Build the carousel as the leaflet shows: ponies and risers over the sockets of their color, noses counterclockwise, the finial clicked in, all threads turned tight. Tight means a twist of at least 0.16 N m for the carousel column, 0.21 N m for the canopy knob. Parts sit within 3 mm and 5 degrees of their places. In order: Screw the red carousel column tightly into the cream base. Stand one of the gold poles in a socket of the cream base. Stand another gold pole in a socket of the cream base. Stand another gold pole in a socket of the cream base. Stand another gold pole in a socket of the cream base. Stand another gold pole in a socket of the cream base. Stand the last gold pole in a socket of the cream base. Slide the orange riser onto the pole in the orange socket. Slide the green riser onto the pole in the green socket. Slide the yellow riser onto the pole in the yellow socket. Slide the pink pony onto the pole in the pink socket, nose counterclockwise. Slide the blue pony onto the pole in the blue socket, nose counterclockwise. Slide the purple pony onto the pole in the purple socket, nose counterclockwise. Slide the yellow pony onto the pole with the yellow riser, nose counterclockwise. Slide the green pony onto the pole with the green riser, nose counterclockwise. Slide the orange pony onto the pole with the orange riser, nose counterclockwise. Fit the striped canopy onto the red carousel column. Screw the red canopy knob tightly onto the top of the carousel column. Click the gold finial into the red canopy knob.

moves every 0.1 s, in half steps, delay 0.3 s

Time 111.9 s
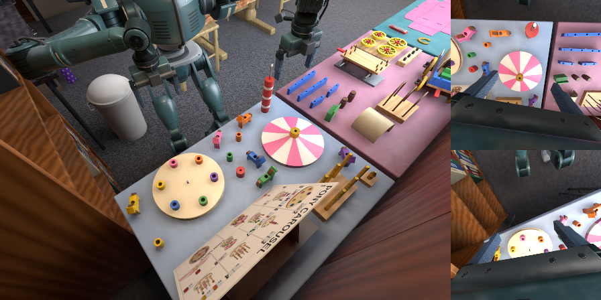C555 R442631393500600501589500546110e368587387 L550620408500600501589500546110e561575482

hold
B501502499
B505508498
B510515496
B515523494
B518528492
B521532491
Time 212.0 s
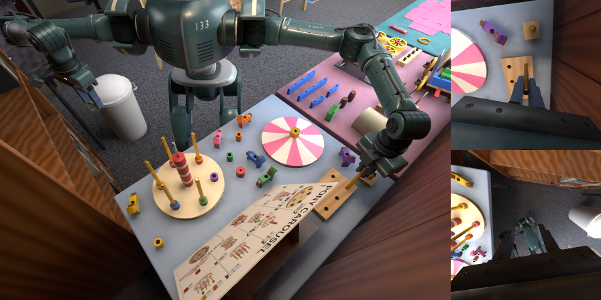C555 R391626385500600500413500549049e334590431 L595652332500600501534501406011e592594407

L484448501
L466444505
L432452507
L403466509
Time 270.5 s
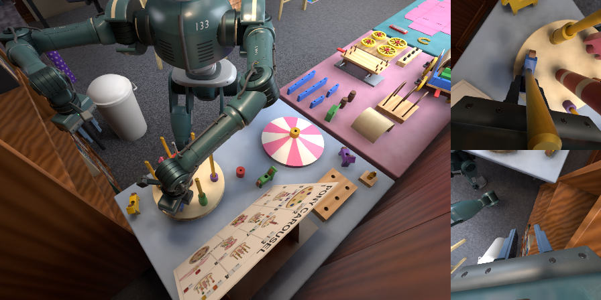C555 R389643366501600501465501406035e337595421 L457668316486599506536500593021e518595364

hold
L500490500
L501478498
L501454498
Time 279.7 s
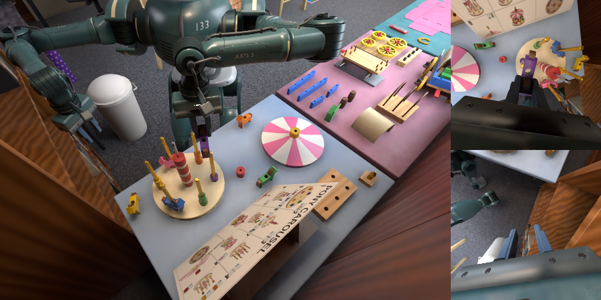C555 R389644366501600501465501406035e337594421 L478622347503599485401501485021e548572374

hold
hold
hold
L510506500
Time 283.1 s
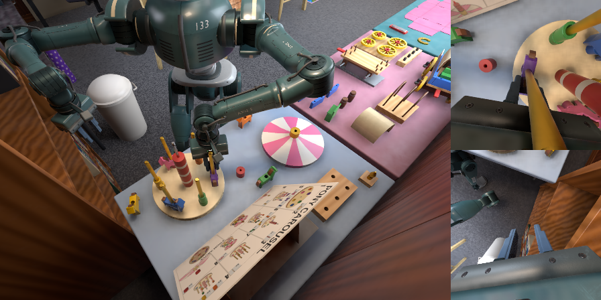C555 R389644366501600501465501406035e337594421 L483669348503599486401500485021e552593370

R504502495500502500507 L500492500
R508504489498508499500 L500478500
R519510474498520496500 L500456500
R532516457496534495500 L502430501
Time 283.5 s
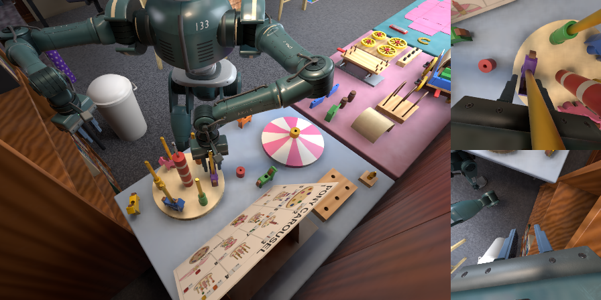C555 R389644366501600501465501406035e337594421 L483669348503599486401500485034e552593370

R545524436495548494500 L507420508502494501500e515458514
R557530418492562491500 L516424519502486501500e517454518
R564536408490570490500 L531436538503472500500
R566536402489572492500 L550448560506456502500
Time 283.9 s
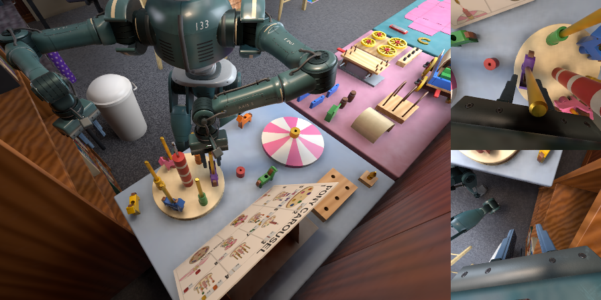C555 R394646359504600499449501414042e341595413 L483658348502599486401500484034e554587372

R564534408488568493500 L569462567508440503500
R556528419488562496500 L584472561509426504500
R544526435490548497500 L593482543511418506500
R533526450494530498500 L597490518510416507500e580512570
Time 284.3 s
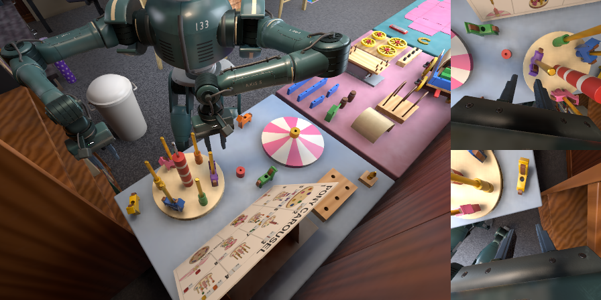C555 R407654340507599490414501448042e352598398 L491645358504599489408500461034e564581378

R521528466496516499500 L594494488508420506500e569514567
R510528480 L588494466505426506500e554518558
R503522492 L575496457504440505500e538516543
R501512498 L559500455502458504500
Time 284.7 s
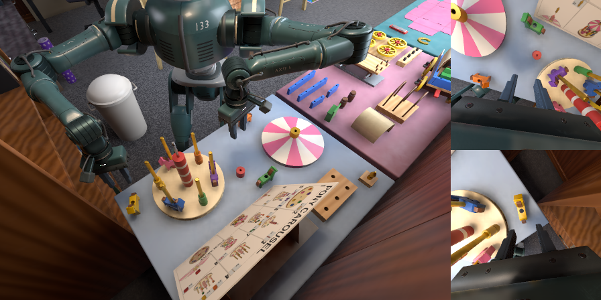C555 R416659328505599484403501476042e360600390 L510642365504600498444500417034e580583392

R500504500 L542506461502476501500
L527514470500490500500
L515516484
R500500500 L506508492
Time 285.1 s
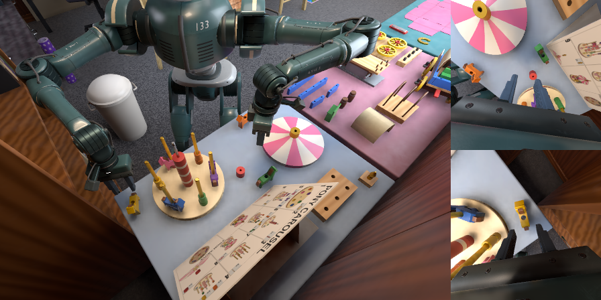C555 R417663326505598483403501478042e361602390 L524641356500600501480501402034e586586399

L501502498
hold
hold
R503516500
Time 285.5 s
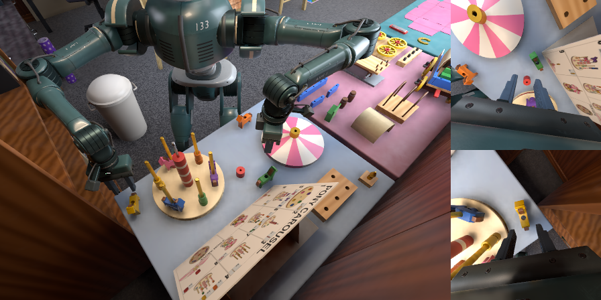C555 R417663326505598482403501477042e361602390 L527644353500600501482501402034e586587399

R504534501
R504556501
R503568500498500499500e508526496
R503562500
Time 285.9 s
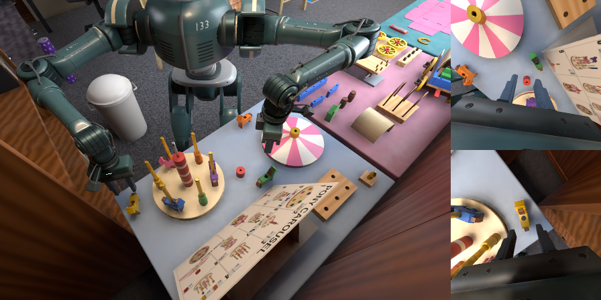C555 R418667327505598483403501477042e361603389 L527644353500600501482501402034e586587399

R500546500
R500524500
R500508500
hold
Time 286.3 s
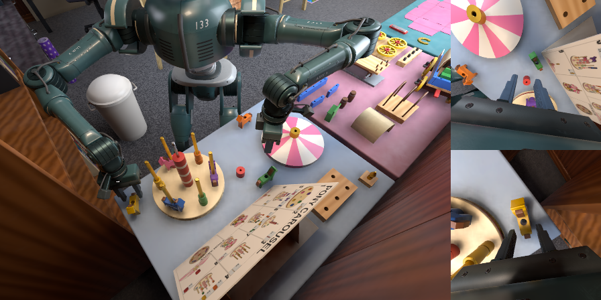C555 R418679327505598482403501477042e363608389 L527644353500600501482501402034e586586399

R500500500500500500460
R500500500500500500460
R500500500500500500462
hold
hold
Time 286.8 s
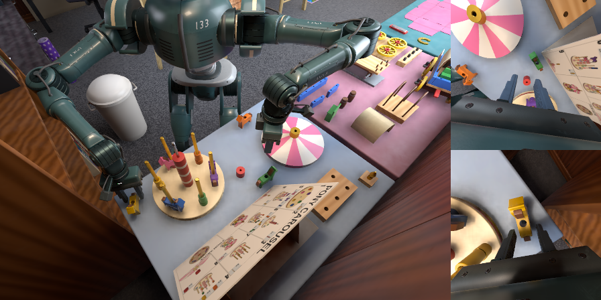C555 R418680327505598482403501477033e363609389 L527644353500600501482501402034e586586399

hold
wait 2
R500486500
R500466500
R502434501
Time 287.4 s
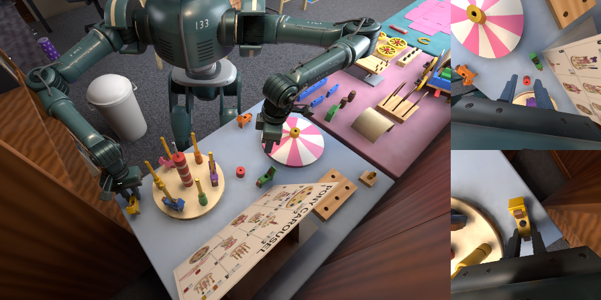C555 R418680327505598482403501477021e363609389 L527644353500600501482501402034e586586399

R503410502
R508388506
R516380509501502498500
R525376514
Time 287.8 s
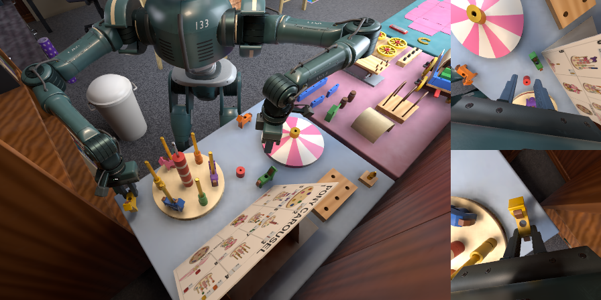C555 R418670327505598482403501477021e362606389 L527644353500600501482501402034e586586399

R534382521502502501500e518436493
R547392528502504501500e523440492
R559406535500506500500
R572420541500506500500
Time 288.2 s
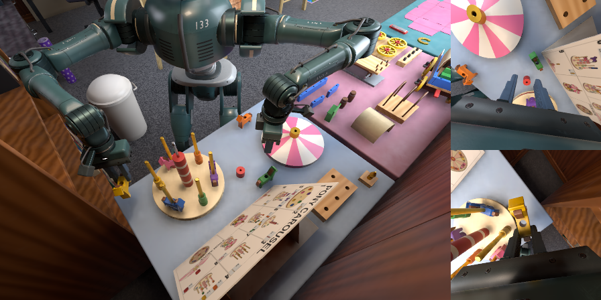C555 R423643329506598482402502479021e363592389 L527644353500600501482501402034e586587399

R578436546500506500500
R573466543500506500500
R558494533
R531516518
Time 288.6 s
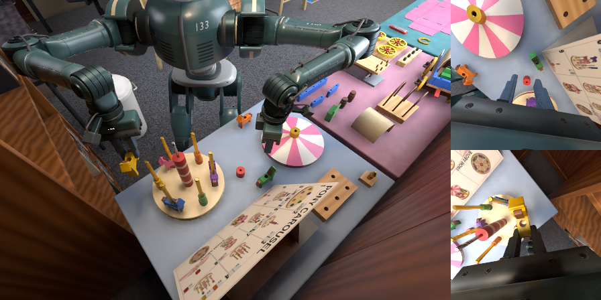C555 R435627337504598482402501482021e368584387 L527644353500600501482501402034e586587399

R511524506
R502520501
hold
R501502498
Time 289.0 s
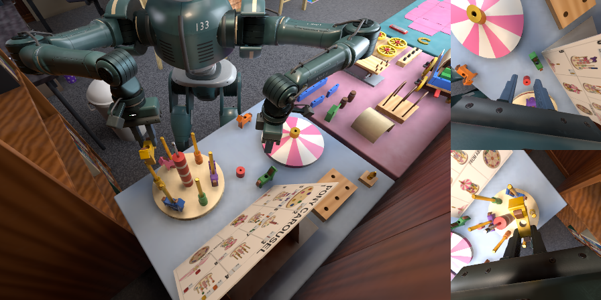C555 R445626343504598482401501484021e374581384 L527644353500600501482501402034e586587399

hold
hold
hold
R490506500
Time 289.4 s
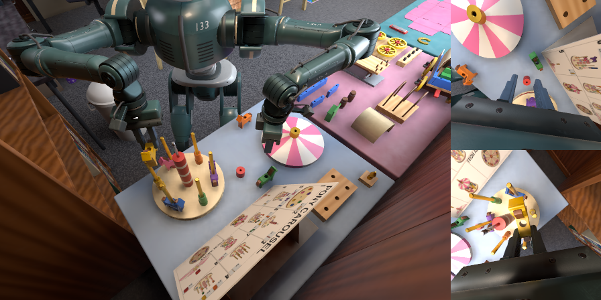C555 R445627343504598482401501484021e374582384 L527644353500600501482501402034e586587399

R480512497
R471520496
R469524494502502501500
R480526497
R491524498
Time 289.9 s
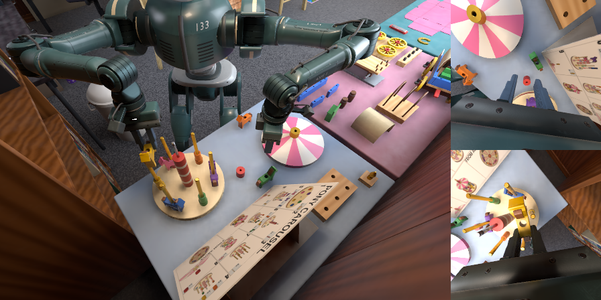C555 R443629342504598482401501484021e372583385 L527644353500600501482501402034e586587399

R498518499
R498512499
R500510500
R500512500
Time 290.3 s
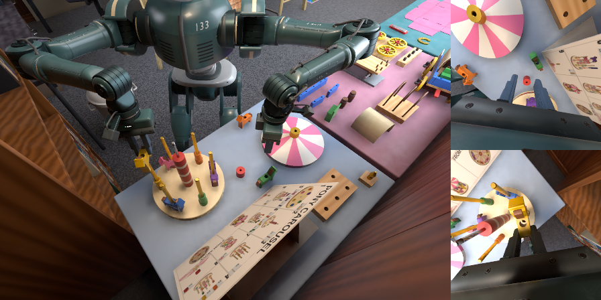C555 R439634341504598482401501485021e369586386 L527644353500600501482501402034e586587399

R500516500
R500522500
R500532500
R500542500
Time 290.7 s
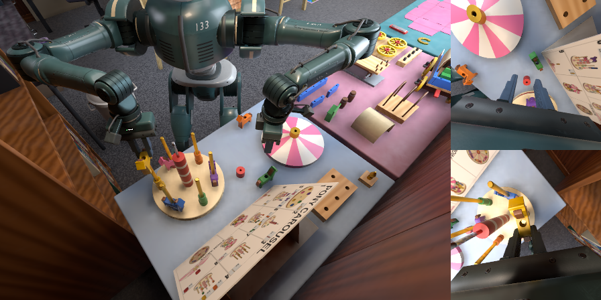C555 R439637341504598482401501485021e369588385 L527644353500600501482501402034e586587399

R500556500
R500564500
R499568502
R500564500e498524499
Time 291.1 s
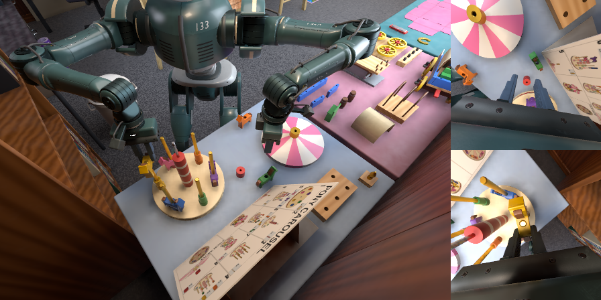C555 R439644341504598482401501485021e369592385 L527644353500600501482501402034e586587399

R500554500
R500540500
R502526501
R500516500
